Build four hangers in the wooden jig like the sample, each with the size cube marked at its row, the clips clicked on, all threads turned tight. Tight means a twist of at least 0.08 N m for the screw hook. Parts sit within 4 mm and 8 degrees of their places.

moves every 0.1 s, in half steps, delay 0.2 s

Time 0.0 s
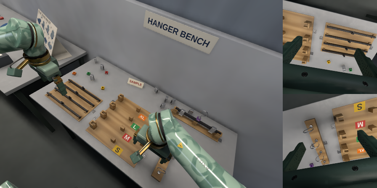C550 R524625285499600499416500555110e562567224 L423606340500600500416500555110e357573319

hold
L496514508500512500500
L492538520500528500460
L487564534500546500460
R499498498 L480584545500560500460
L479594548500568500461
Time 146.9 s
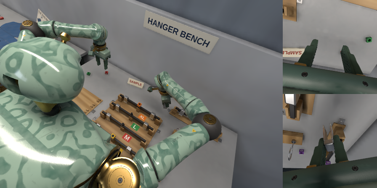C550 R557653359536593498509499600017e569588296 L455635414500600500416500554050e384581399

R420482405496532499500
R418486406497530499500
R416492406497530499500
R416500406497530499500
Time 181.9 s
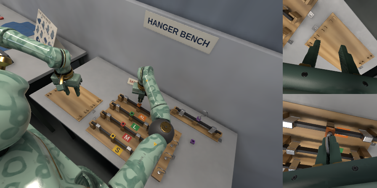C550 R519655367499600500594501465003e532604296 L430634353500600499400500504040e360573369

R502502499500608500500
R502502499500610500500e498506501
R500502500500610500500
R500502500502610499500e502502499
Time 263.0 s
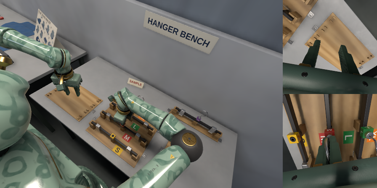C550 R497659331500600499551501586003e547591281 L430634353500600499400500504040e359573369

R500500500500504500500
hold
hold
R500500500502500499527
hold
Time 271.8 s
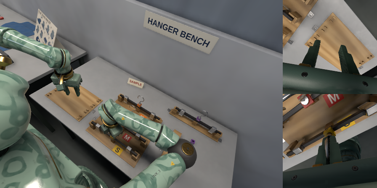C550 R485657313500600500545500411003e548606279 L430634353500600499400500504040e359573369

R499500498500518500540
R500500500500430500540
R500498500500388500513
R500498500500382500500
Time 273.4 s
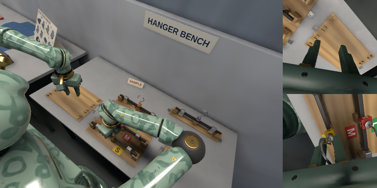C550 R485657313500600500576500565003e548590280 L430634353500600499400500504040e360573369

R500500500500620500500
R499500498500620500500
R499500498500620500500
R499500498500620500500e498542501
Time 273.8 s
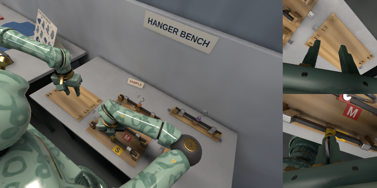C550 R485657313500600500598500481003e549597279 L430634353500600499400500504040e359573369

R498500501500618500500
R497500499500618500500
R499500498500620500500
R499500498500604500540
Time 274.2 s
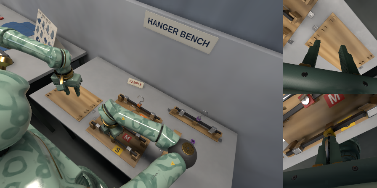C550 R485657313500600500546500411003e548606279 L430634353500600499400500504040e359573369

R499500498500520500540
R500500500500430500535
R500498500500388500500
R499498498500380500500
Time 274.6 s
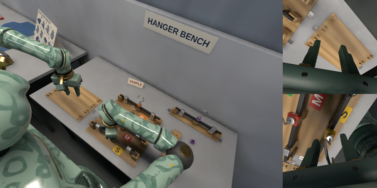C550 R485657313500600500530500405056e548607279 L430634353500600499400500504040e359573369

R499498498500380500500
R500498500500380500500
R500498500500382500500
R500500500500382500500
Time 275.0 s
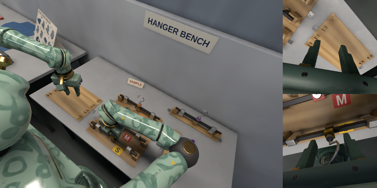C550 R485657313499600500593500464056e549599279 L430634353500600499400500504040e360573369

R499500498500380500500
R499498498500380500500
R500498500500380500500
R500498500500390500500
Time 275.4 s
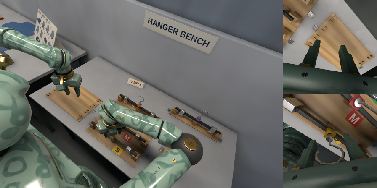C550 R485657313500600499586501550056e548592280 L430635353500600499400500504040e360573369

R499500498500432500500
R499500498500476500500
R500498500500496500500
hold
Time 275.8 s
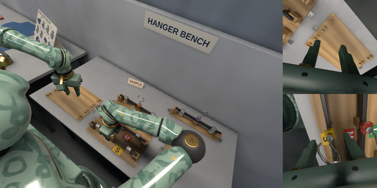C550 R485657313500600499549501587056e547588280 L430634353500600499400500504040e360573369

hold
R499500498500550500460
R499500498500600500460
R502500499500618500460
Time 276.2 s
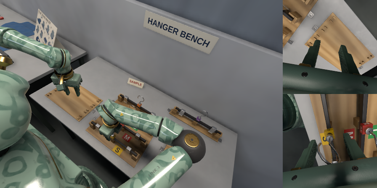C550 R485657313500600499560501580041e548589280 L430634353500600499400500504040e360573369

R500500500502620499500
R499500498500620500500
R499500498500620500500
R499502498500620500500
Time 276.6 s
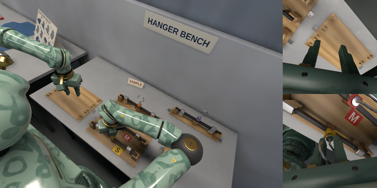C550 R485657313499600499600501503016e549595279 L430634353500600499400500504040e360573369

R499502498500618500500e501542497
R499500498500618500500
R498502501500620500500
R498502501500620500500
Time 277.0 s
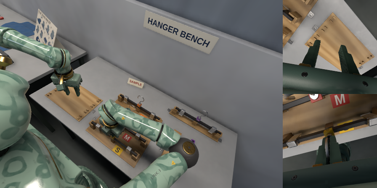C550 R485657313500600499565500424003e549603279 L430634353500600499400500504040e359573369

R499502498501602502540
R499500498501520502540
R499498498501432502535
R498498501500388500500
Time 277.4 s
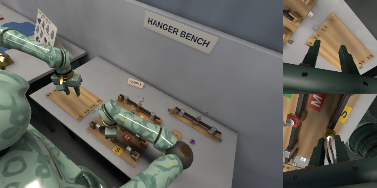C550 R485657313500600499511499401043e548609279 L430635353500600499400500504040e360573369

R500498500500380500500
R500498500500380500500
R499500498500380500500
R499500498500380500500
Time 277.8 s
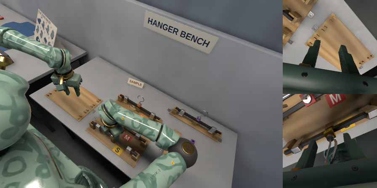C550 R485657313500600499583500444056e549601279 L430635353500600499400500504040e360573369

R500498500500380500500
R500498500500382500500
R499498498500382500500
R499498498500380500500
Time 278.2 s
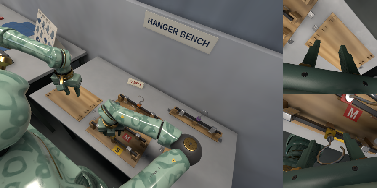C550 R485657313500600500595500530056e548593280 L430634353500600499400500504040e360573369

R500500500500396500460
R500500500500480500460
R499500498500570500462
R499500498500612500500
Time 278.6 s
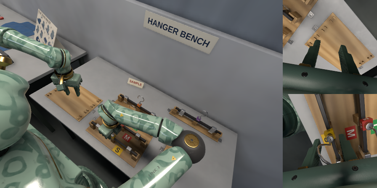C550 R485657313500600500562500578016e547589280 L430634353500600499400500504040e360573369

R500500500500620500500
R500500500501620502500
R499500498500620500500
R499500498500620500500
